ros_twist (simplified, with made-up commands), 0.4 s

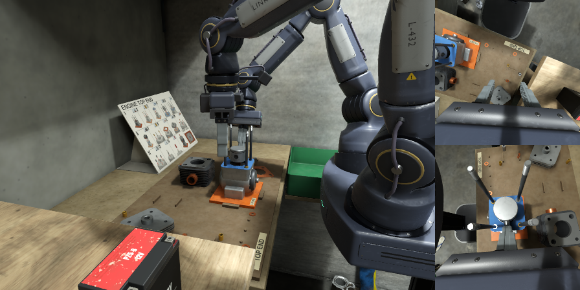R 429 -99 951, -1 44 -90, 100 1 0, 0. L 407 189 1051, 0 -1 -100, -28 96 -1, 56. Base. Camera 242 742 1242, 29 -91 -31, -95 -30 -1

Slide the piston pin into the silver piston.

right_twist: {linear: {x: 0.000, y: 0.027, z: 0.000}, angular: {x: 0.00, y: 0.00, z: 0.00}}
right_gripper: {position: 0.000}
left_twist: {linear: {x: 0.000, y: 0.000, z: 0.000}, angular: {x: 0.00, y: 0.00, z: 0.00}}
left_gripper: {position: 0.056}
cmd_vel: {linear: {x: 0.000, y: 0.000}, angular: {z: 0.000}}
